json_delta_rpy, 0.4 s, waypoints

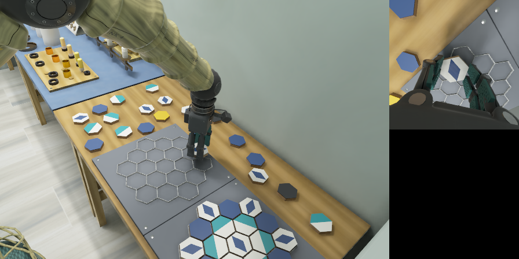R 785 -373 871, 1 1 -100, -88 -47 -1, 55. Base. Camera 304 -825 1488, 55 54 -64, 74 -67 6

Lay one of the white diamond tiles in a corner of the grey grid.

{"arm": {"position": {"x": -3.5, "y": -26.0, "z": -6.4}, "rotation": {"roll": -0.4, "pitch": 0.1, "yaw": -2.6}, "grip": 0.47}}
